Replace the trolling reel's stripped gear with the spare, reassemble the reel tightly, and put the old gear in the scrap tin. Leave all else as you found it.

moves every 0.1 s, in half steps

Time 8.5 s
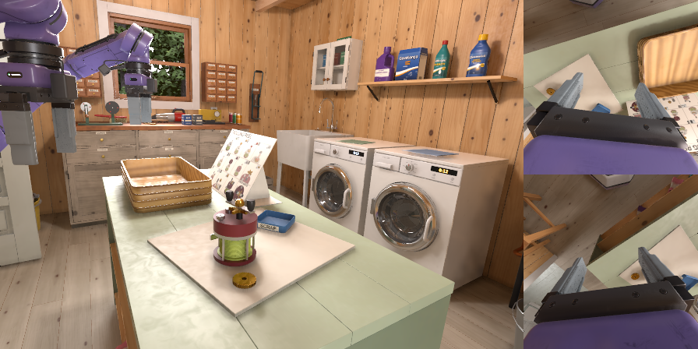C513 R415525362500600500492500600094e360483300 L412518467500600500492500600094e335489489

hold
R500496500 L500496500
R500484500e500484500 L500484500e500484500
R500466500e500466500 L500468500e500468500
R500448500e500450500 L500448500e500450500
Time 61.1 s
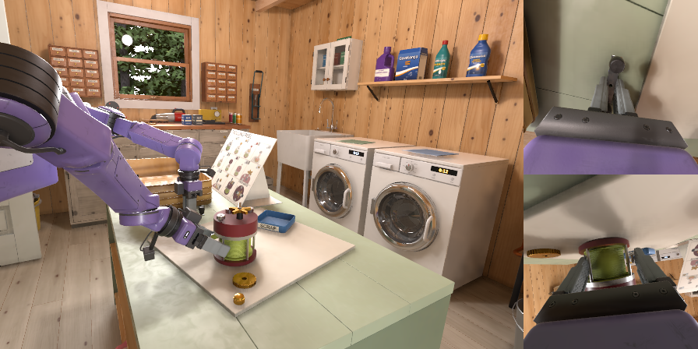C513 R475588419570556543448500585081e427502332 L442597481500600499558500419015e367521511

hold
L499514503
hold
hold
hold
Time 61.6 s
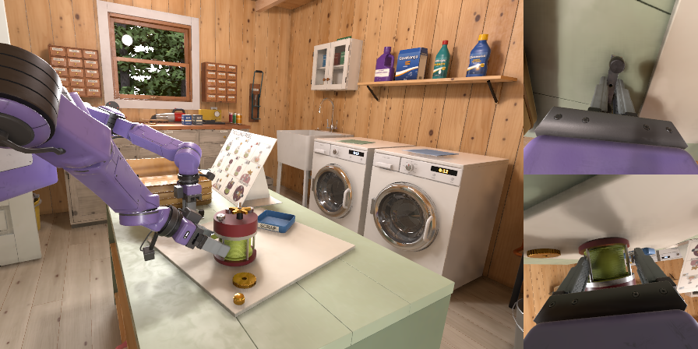C513 R475588419570556543448500585081e427502332 L442599481500600500558500418015e367521511

L498502501500500500514
hold
hold
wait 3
L503474497500506500500
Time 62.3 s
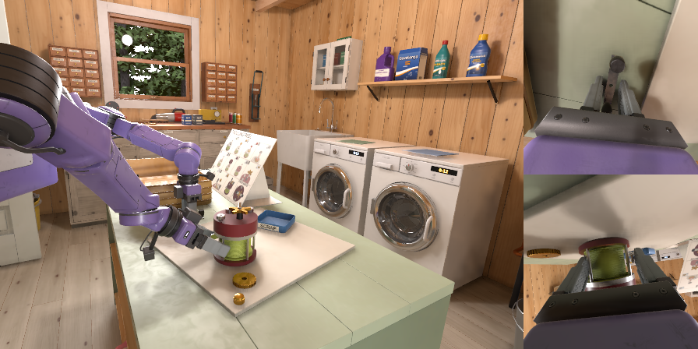C513 R475588419570556543448500585081e427502332 L442599481500600500558500418029e367521510

L509444490500518500500
L525418467500550500500
L539414444500586500500
L555422421500618500500
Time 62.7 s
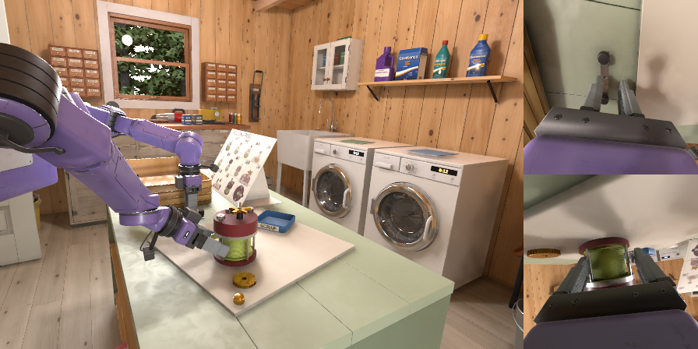C513 R475588419570556543448500585081e427502332 L444591479500600500545500411029e369519511

L563432409500636500500
L565438404500644500500
L567438403500648500500
L568440402498648501500
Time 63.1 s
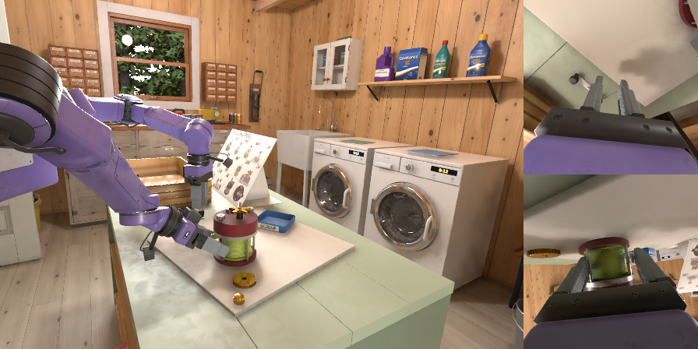C513 R475588419571556543448500585081e427502332 L454580465500600500473500404029e387509509

L568440402498650501534
L568442400498650501500e601436447
L568440400497650499500
L568442400497650499500
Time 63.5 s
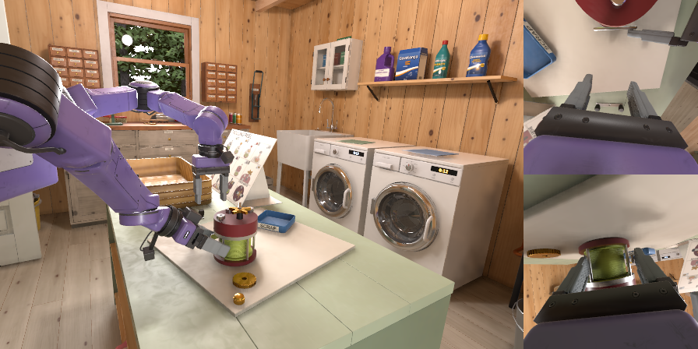C513 R475588419571556543448500585081e427502332 L466569448499600500406500465063e404497501

L568442402497650499500
L568442402499650498500
L568442402499648498500
L567442403499646498500
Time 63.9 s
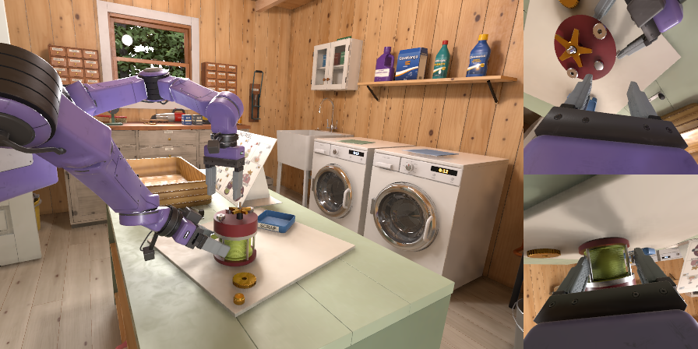C513 R475588419571556543448500585081e427502332 L476561434500600500407500536063e417489489

L562448407500636500500
L548476426500610500500
L535504445500580500500
L519516470497546499500
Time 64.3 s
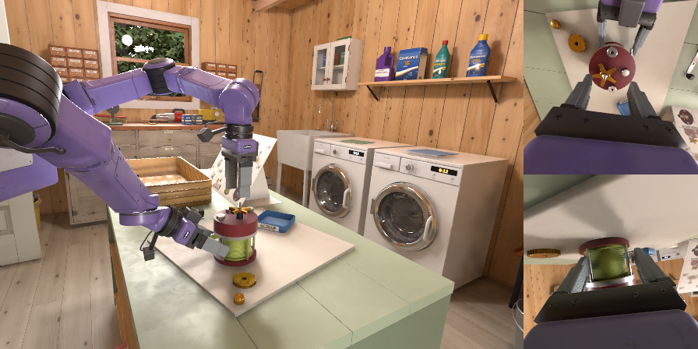C513 R475588419571556543448500585081e427502333 L485554420500600501453499588063e426485476

L510514487
L503504497499508498500
hold
hold
